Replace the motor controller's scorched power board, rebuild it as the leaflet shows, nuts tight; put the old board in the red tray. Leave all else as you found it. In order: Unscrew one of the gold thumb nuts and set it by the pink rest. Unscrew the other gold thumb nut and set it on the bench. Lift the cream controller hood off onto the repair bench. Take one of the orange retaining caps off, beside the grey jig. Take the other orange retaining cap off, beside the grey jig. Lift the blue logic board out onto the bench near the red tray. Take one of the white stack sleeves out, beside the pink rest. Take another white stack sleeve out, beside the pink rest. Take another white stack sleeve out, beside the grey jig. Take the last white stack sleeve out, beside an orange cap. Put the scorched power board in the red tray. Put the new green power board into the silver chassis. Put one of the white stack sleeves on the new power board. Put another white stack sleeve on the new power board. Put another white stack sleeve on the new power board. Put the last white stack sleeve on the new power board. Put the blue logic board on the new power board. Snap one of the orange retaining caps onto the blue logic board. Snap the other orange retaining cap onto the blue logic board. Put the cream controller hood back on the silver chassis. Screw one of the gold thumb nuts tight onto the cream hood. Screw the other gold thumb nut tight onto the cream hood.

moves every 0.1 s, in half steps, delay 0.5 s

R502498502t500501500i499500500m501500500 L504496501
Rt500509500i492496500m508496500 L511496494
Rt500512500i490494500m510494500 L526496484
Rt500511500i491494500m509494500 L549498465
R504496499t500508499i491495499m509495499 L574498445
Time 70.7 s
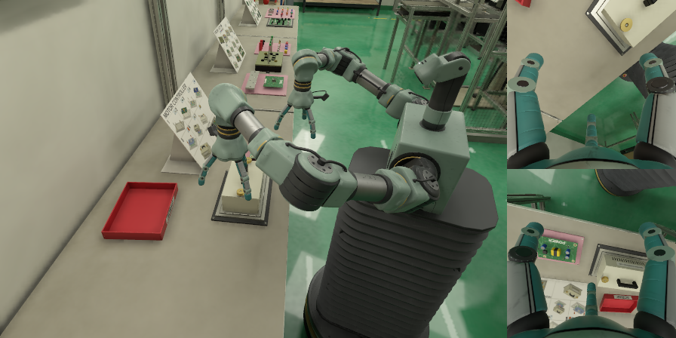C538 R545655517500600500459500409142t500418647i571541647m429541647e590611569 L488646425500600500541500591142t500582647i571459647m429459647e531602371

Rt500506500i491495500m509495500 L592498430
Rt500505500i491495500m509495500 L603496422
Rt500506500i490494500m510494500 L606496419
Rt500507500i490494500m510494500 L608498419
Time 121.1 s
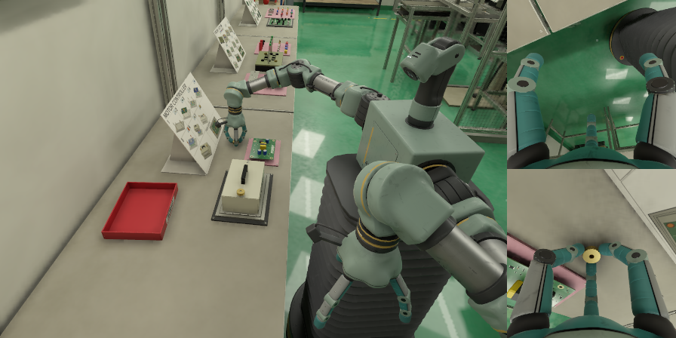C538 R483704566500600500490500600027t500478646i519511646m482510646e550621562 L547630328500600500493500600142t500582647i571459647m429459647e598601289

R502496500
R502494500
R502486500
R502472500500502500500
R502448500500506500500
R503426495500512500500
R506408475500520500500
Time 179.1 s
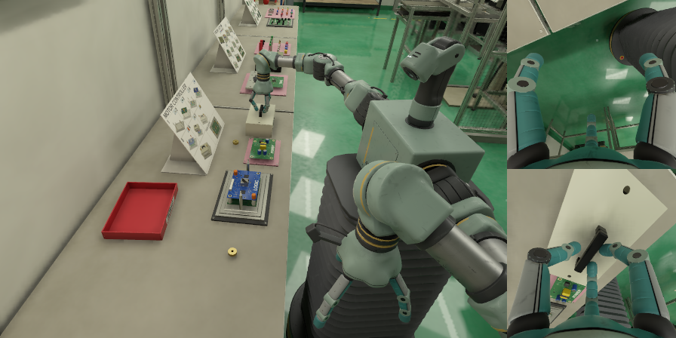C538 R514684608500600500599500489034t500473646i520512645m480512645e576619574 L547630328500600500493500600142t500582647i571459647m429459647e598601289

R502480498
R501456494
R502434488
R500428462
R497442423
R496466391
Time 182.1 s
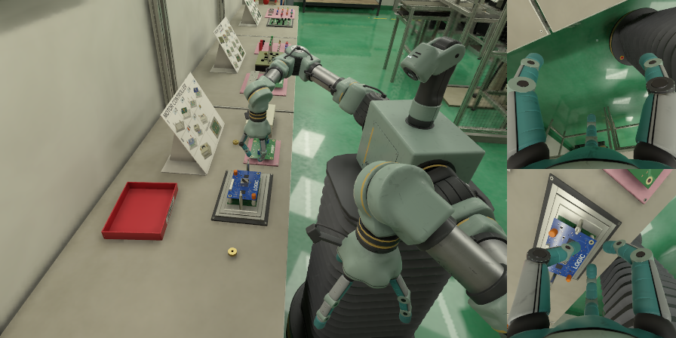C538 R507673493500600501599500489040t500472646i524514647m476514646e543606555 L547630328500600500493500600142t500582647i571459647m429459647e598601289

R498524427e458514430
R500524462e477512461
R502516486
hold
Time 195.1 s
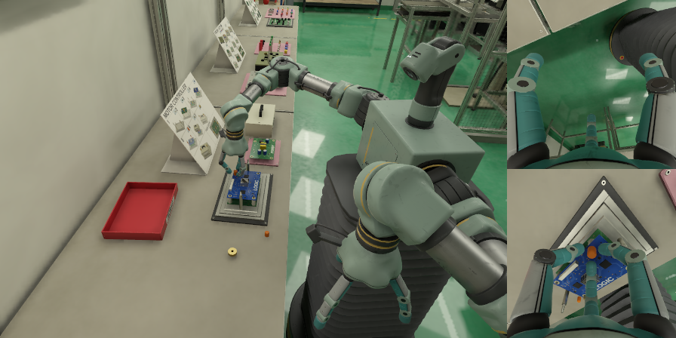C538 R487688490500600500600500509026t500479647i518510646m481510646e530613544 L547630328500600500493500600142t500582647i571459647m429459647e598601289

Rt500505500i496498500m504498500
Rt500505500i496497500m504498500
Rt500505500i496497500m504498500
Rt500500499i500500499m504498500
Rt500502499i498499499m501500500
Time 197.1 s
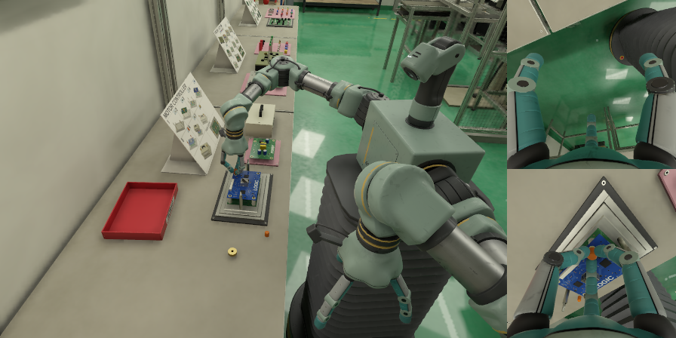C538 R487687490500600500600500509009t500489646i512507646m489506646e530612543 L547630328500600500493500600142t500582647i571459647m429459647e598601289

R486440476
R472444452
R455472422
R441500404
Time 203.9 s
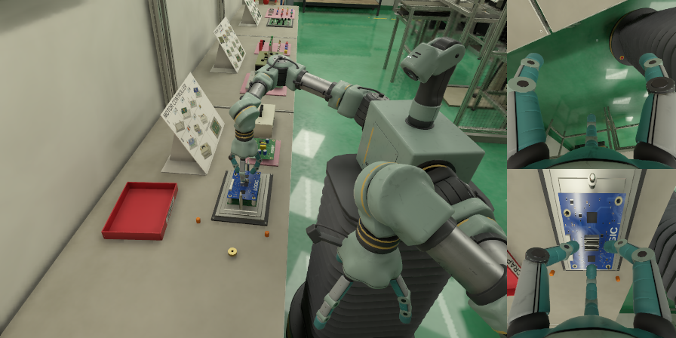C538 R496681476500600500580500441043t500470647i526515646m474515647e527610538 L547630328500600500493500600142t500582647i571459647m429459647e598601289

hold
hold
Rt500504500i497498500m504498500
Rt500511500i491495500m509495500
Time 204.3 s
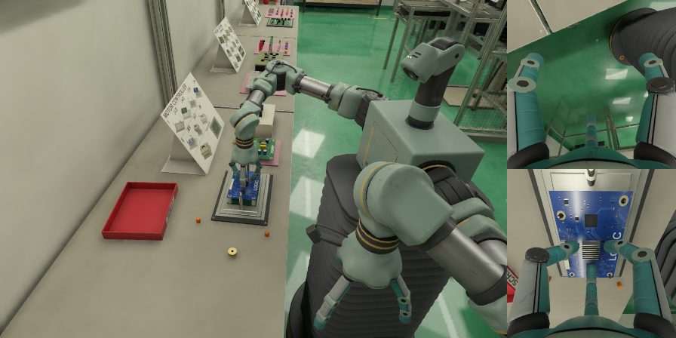C538 R496688476500600500580500441043t500470647i526515646m474515647e526614538 L547630328500600500493500600142t500582647i571459647m429459647e598601289

Rt500504499i495497499m506497498
Rt500499500i498499500m502499500
Rt500504499i497498499m503498499
Rt500511497i489494496m510494496
R502496502t500512496i488493495m512493495
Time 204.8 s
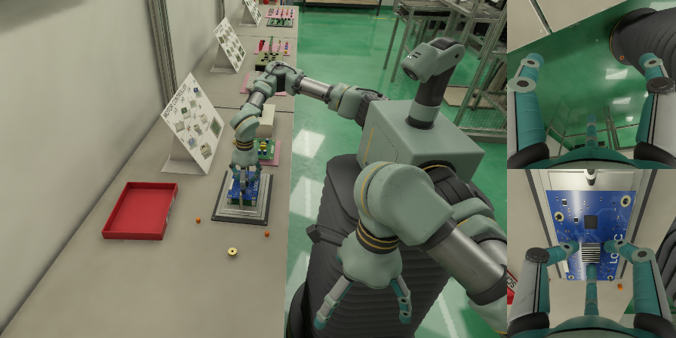C538 R496689476500600500580500441042t500471647i525515646m475514647e526615538 L547630328500600500493500600142t500582647i571459647m429459647e598601289

R502486502t500509497i490494496m508496497
R502474502t500510496i489492495m509495496
R502462502t500512495i487491493m511494494
R502450502
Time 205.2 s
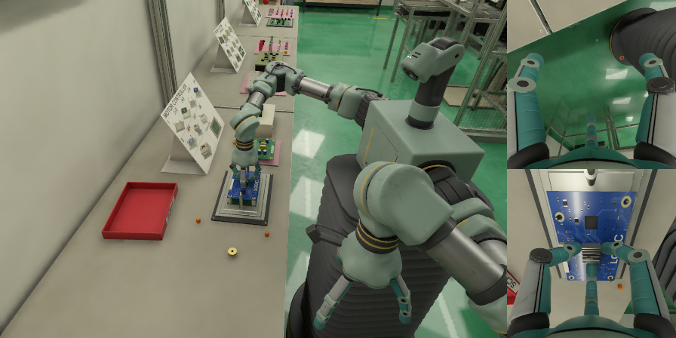C538 R496689476500600500580500441031t500475646i521512646m481511646e526615538 L547630328500600500493500600142t500582647i571459647m429459647e598601289

R496430501
R484416501t500512495i487490493
R447430501t500513494i486490492m512493494
R413460500t500515494i484488491m514492493
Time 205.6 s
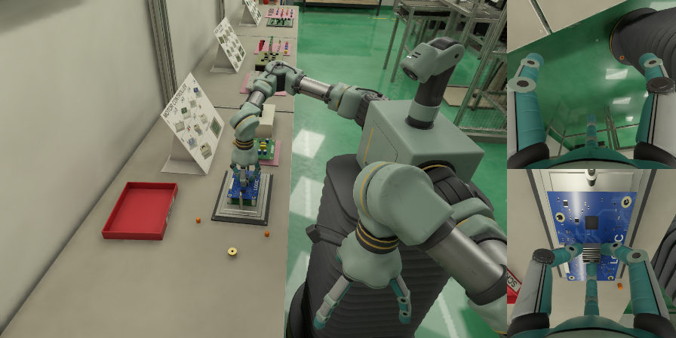C538 R496688476500600500581500441026t500478646i519512646m484509645e526614538 L547630328500600500493500600142t500582647i571459647m429459647e598601289

R385492501t500516492i482487489m515491491
R372510501
R370520501m515491491
R372524501t500516493
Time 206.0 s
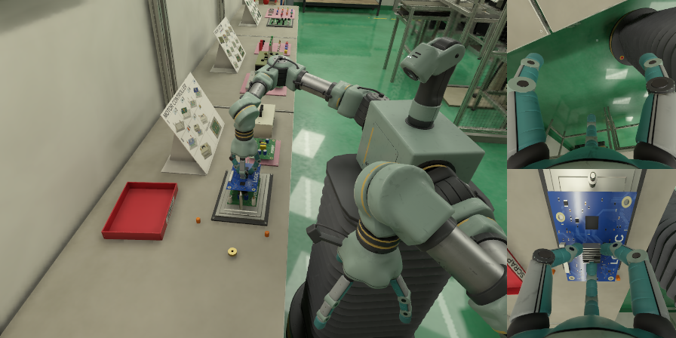C538 R495678476500600500581500441025t500478646i519512646m485509645e527609538 L547630328500600500493500600142t500582647i571459647m429459647e598601289

R383540501
R399560503
R434590503
R466610504
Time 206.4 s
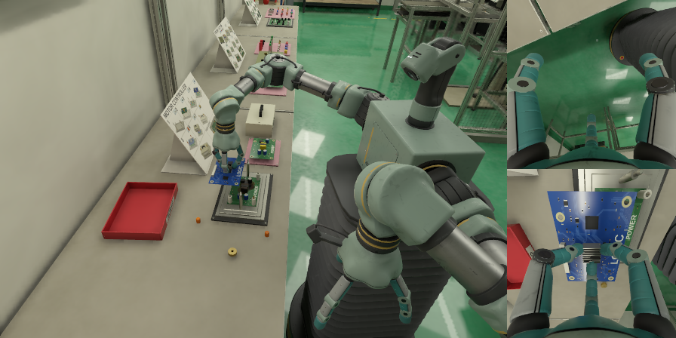C538 R478674476501600500580499441025t500478646i519512646m485509645e522607530 L547630328500600500493500600142t500582647i571459647m429459647e598601289

R490612502
R500598502
R504568501
R504542501
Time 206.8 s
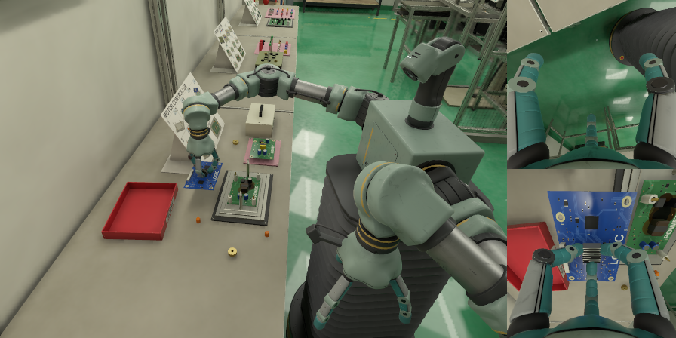C538 R457680475501600499580499441025t500478646i519512646m485509645e515612516 L547630328500600500493500600142t500582647i571459647m429459647e598601289

R504520501
Ri483486490m515492492
hold
hold
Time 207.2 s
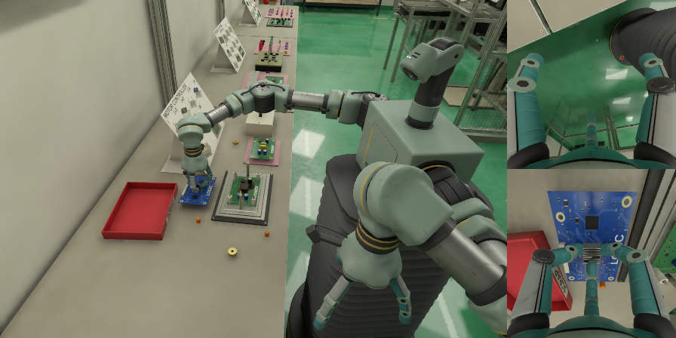C538 R453698476501600500580499441025t500478646i519512646m485509645e513624511 L547630328500600500493500600142t500582647i571459647m429459647e598601289

Rt500508497i491492496m508496497
Rt500501500i499500500m500499500
Rt500499500i501501500m499501500
Rt500498500i502501500m498501500
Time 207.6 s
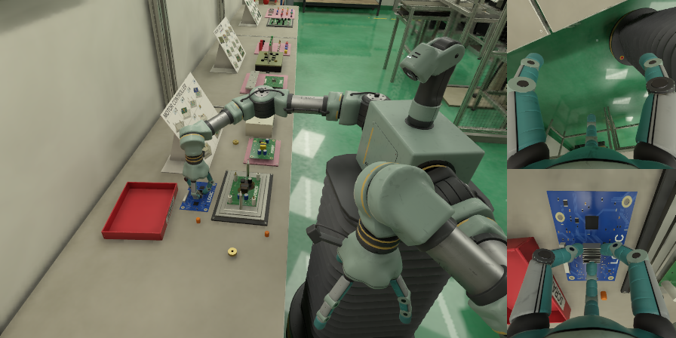C538 R453704475500600500580500441025t500478646i519512646m485509645e513627510 L547630328500600500493500600142t500582647i571459647m429459647e598601289

Rt500497499i503501499m497502499
Rt500495500i505502500m493504500
Rt500495500m493504501
R502496502
Rt500499500m497501501
hold
R502492502
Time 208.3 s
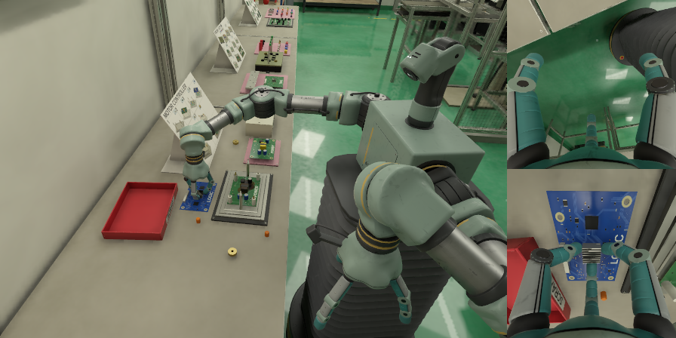C538 R453704475500600500581500441031t500475646i521513646m483511645e513627510 L547630328500600500493500600142t500582647i571459647m429459647e598601289

R502482502m499501500
R505464503500498500500
R507444505500492500500
R522426511500482500500
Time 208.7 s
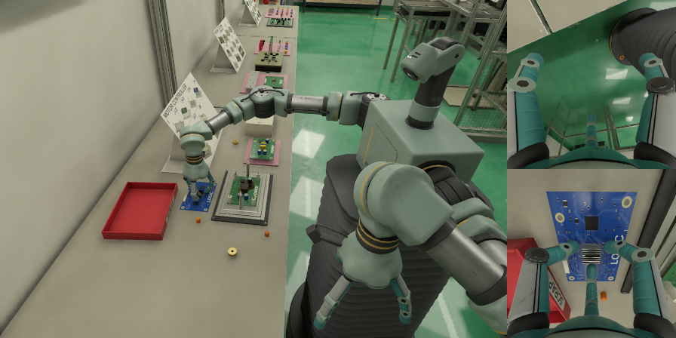C538 R453704476500600500580500441042t500470646i525515646m476514646e513627510 L547630328500600500493500600142t500582647i571459647m429459647e598601289

R542418519500472500500
R566420530500464500500
R581430537500458500500
R590438542500456500500
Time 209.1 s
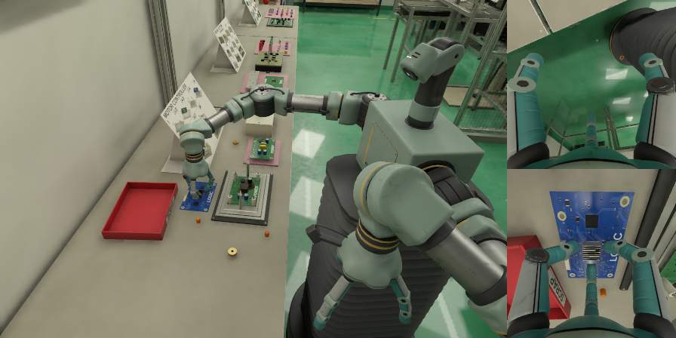C538 R453701476500600500581500441042t500471646i525515646m475515646e513626511 L547630328500600500493500600142t500582647i571459647m429459647e598601289

R594442543500456500500
R594444543500458500500
R596444541500458498500
R587468538500458498500
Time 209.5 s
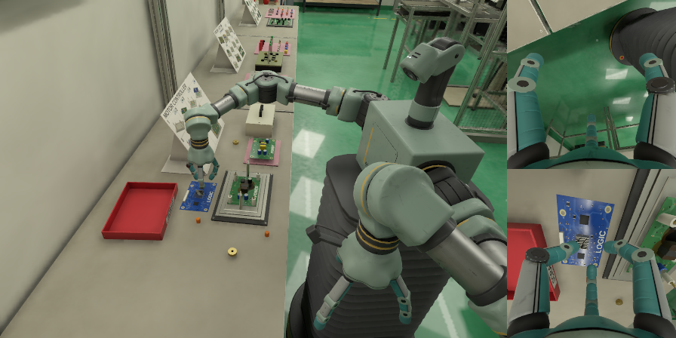C538 R460688479500600500589500455043t500471646i525515646m475515646e515617519 L547630328500600500493500600142t500582647i571459647m429459647e598601289

R570510531500458498500
R546544523500462498500
R524556512500470498500
R509544505500480498500
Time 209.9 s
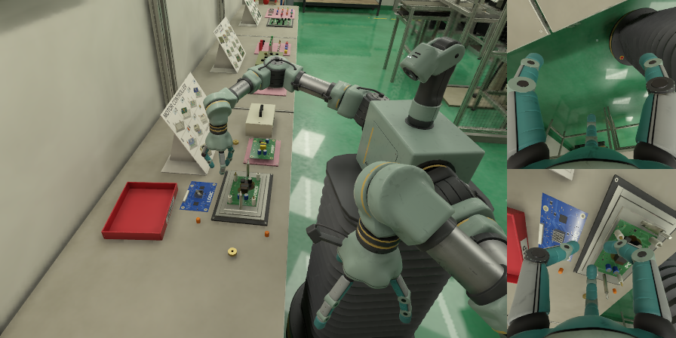C538 R475678485499600500598501479043t500471646i525515646m475515646e524609534 L547630328500600500493500600142t500582647i571459647m429459647e598601289

hold
hold
hold
hold
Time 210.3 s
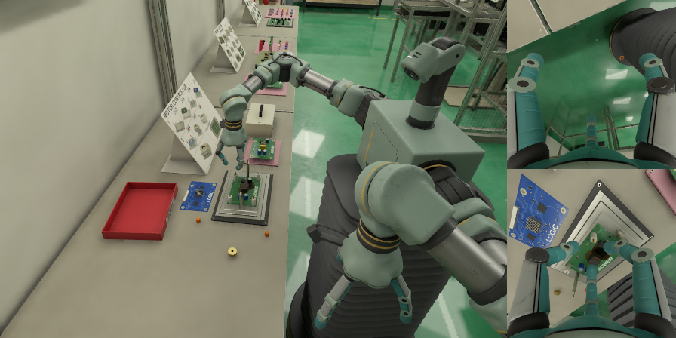C538 R486680490499600500600501503043t500471646i525515646m475515646e531608543 L547630328500600500493500600142t500582647i571459647m429459647e598601289

hold
hold
hold
hold
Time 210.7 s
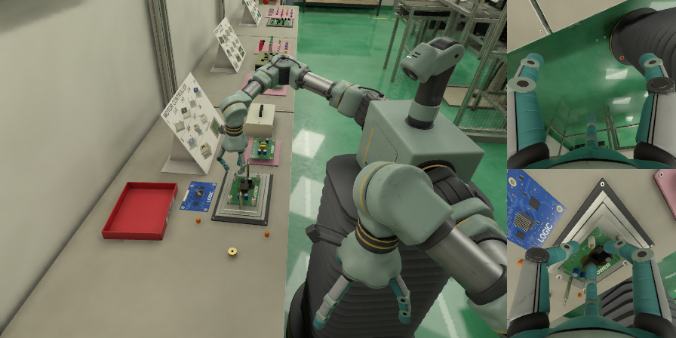C538 R487684490500600500600500509043t500471646i525515646m475515646e531610544 L547630328500600500493500600142t500582647i571459647m429459647e598601289

hold
R502510502t500504500i497498500m503498500
R502524502
R502536502t500504500m503498500
R502540502500500502500t500504500i497498500m503498500
R502538502t500504500i497498500m503498500
R502534502i497498500m503498500
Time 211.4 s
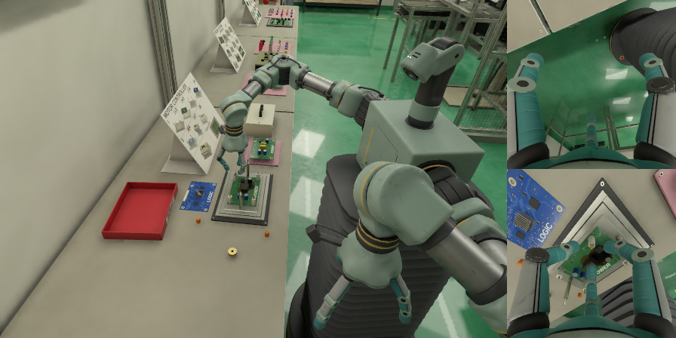C538 R487684490500600500600500509043t500471646i525515646m475515646e531611544 L547630328500600500493500600142t500582647i571459647m429459647e598601289

R502522502500500500500e492506491
Rt500507498i492495497m508495497e495498493
Rt500502499i498499499m502499499
Rt500507497i491495496m509495496
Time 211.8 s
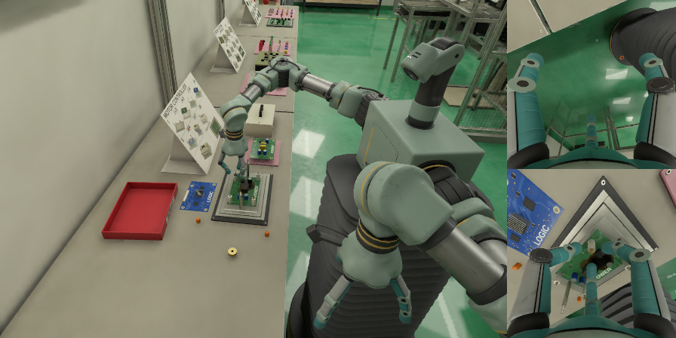C538 R487689490500600500600500509034t500476646i522513646m478513646e530613544 L547630328500600500493500600142t500582647i571459647m429459647e598601289

Rt500497501i503502502m497502502
hold
Rt500500502i501500503m499500503
hold
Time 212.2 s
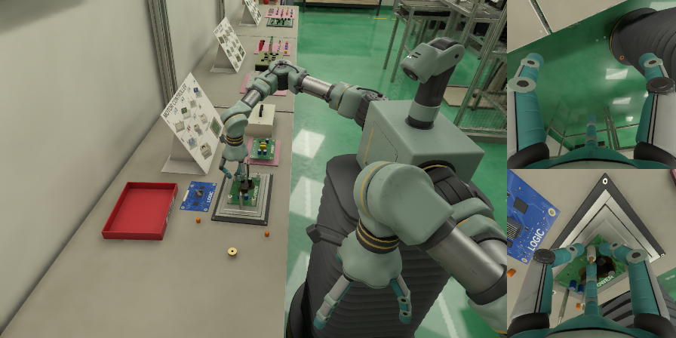C538 R487694490500600500600500509025t500480646i518510646m482510646e530615543 L547630328500600500493500600142t500582647i571459647m429459647e598601289

Rt500504500i496498500m504498500
Rt500504501i495497500m505497500
Rt500504501i495497500m505497500
Rt500505500i495497500m505497500
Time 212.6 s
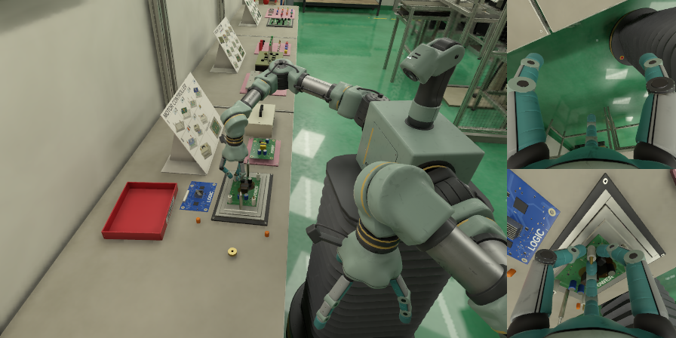C538 R487694490500600500600500509022t500481646i516510646m484509646e530615543 L547630328500600500493500600142t500582647i571459647m429459647e598601289

Rt500506499i499499499m501500499
Rt500506497i493496496m507496496
Rt500510494i486492491m514492491
Rt500514492i481489488m519489488
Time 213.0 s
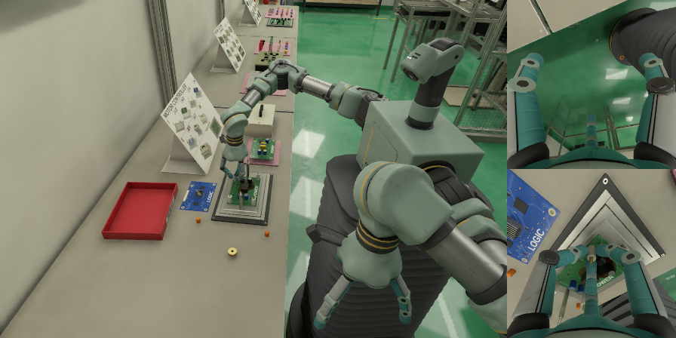C538 R487694490500600500600500509015t500485646i513508647m486508647e530615543 L547630328500600500493500600142t500582647i571459647m429459647e598601289

R502492502
R502480502t500513493
R502466502m518492489
R502454502
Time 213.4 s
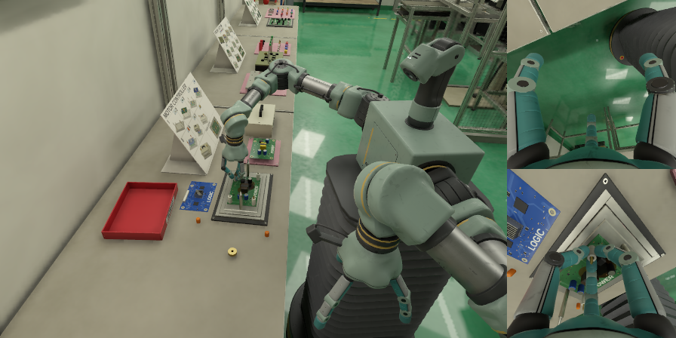C538 R487694490500600500600500509010t500488647i511507647m488507647e530615543 L547630328500600500493500600142t500582647i571459647m429459647e598601289

R502434502
R502408502
R499402520
R492422552
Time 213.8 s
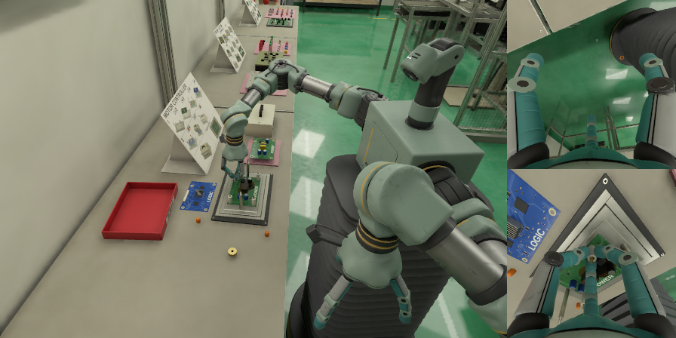C538 R487694490500600500600500509007t500489646i510506646m489505646e530614543 L547630328500600500493500600142t500582647i571459647m429459647e598601289

R484466588
R478508613
R474536626
R475552630
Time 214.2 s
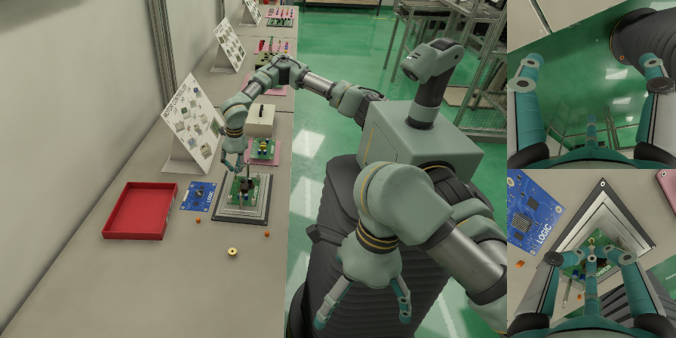C538 R487684490500600500600500509007t500489646i510506646m490505646e531609544 L547630328500600500493500600142t500582647i571459647m429459647e598601289

R478562623
R482578609
R487588581
R492596548m518493489
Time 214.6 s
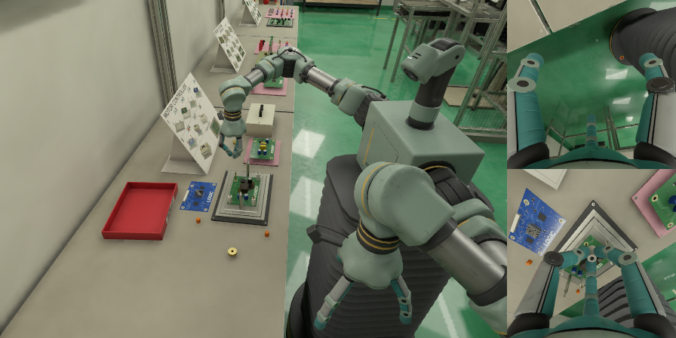C538 R485675502500600500600500509007t500489646i510506646m490505646e537605549 L547630328500600500493500600142t500582647i571459647m429459647e598601289

R497582519
R501560504
R502534500
hold
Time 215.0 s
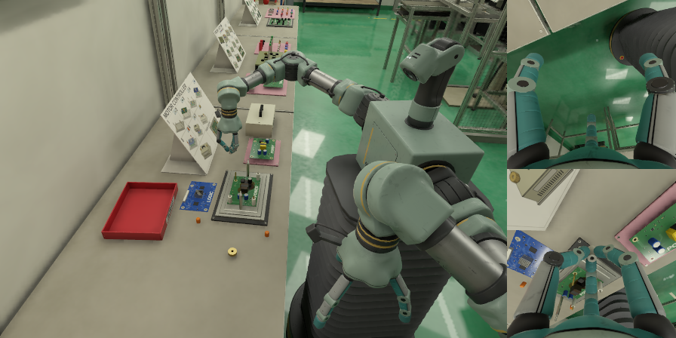C538 R480685523500600499600500509007t500489646i510506646m490505646e542612555 L547630328500600500493500600142t500582647i571459647m429459647e598601289

hold
hold
hold
Rt500509495i486492492m514495493
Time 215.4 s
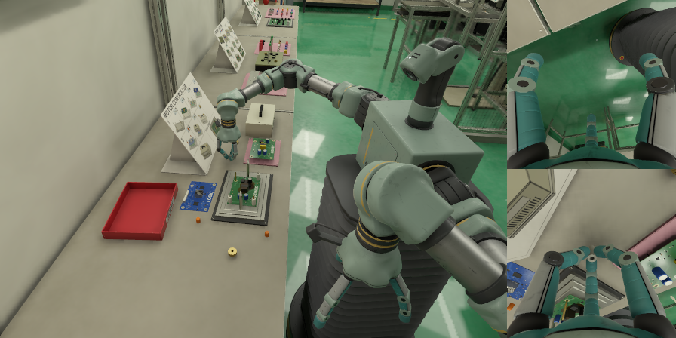C538 R479700529500600500600500509007t500489646i511506646m490506646e541619555 L547630328500600500493500600142t500582647i571459647m429459647e598601289

Rt500503499i495497498m505498498
Rt500499500i501500500m499500500
Rt500498500i502501500m498501500
Rt500497500i502502500m497501500
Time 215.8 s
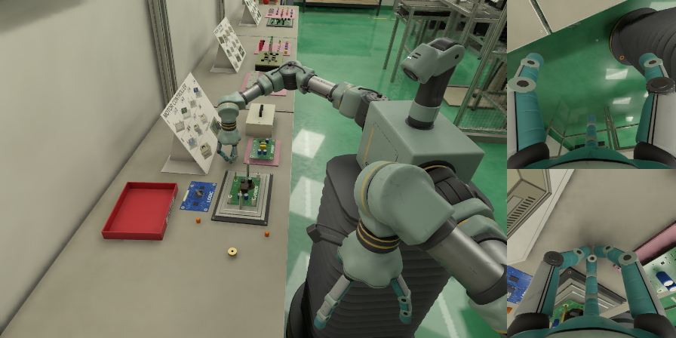C538 R479702529500600500600500509007t500489646i511506646m490506646e541620555 L547630328500600500493500600142t500582647i571459647m429459647e598601289

Rt500496500i503502500m497502500
Rt500493500i505503500m494503500
hold
hold
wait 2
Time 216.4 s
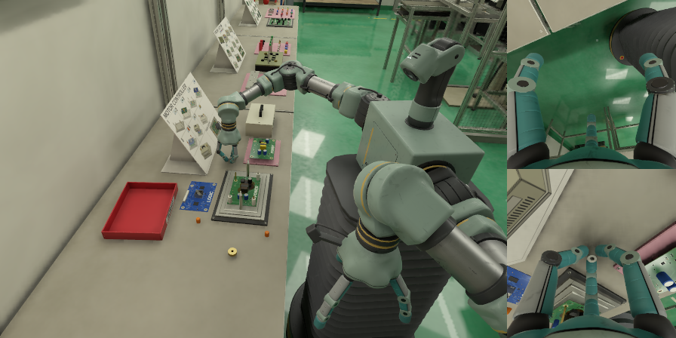C538 R479702529500600500600500509014t500486646i513508647m487507646e541620555 L547630328500600500493500600142t500582647i571459647m429459647e598601289

hold
R502494500
R502486500
R502472500
R502448502
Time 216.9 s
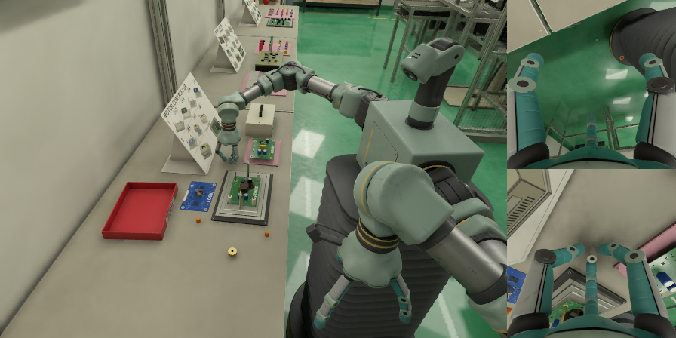C538 R479702529500600500600500509025t500479646i518511647m482510646e541620555 L547630328500600500493500600142t500582647i571459647m429459647e598601289

R504424499500502500500
R506400497500506500500e511446502
R512386488500510500500e512440502
R533396464500510500500
R553418438500510500500
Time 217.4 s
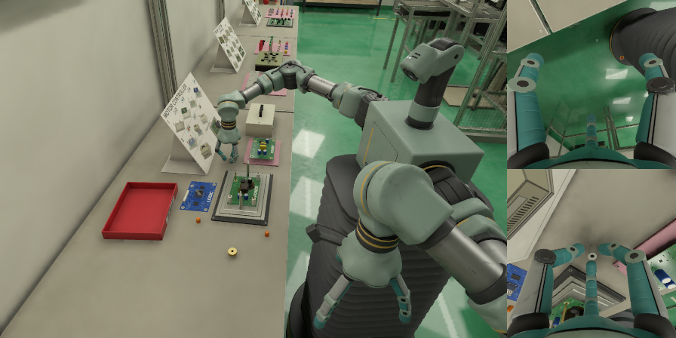C538 R479700529500600500600500509026t500479646i518511647m482510646e541620555 L547630328500600500493500600142t500582647i571459647m429459647e598601289

R571446417500510498500
R580460406500510498500
R583468401500510498500
R585472401500510500500
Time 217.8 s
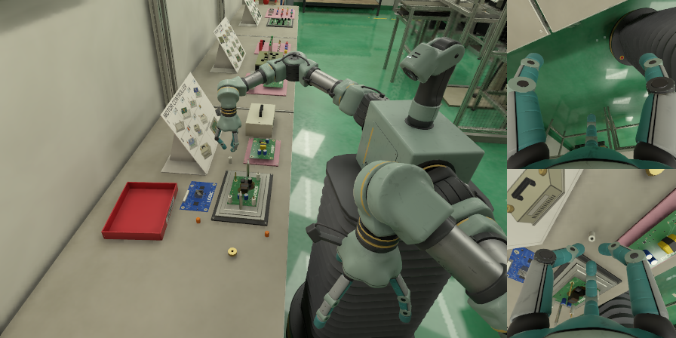C538 R480684528499600500600501506026t500479646i518511647m482510646e543612556 L547630328500600500493500600142t500582647i571459647m429459647e598601289

R583476401500510500500
R581488405500510500500
R562524425498510498500
R542564450498510498500
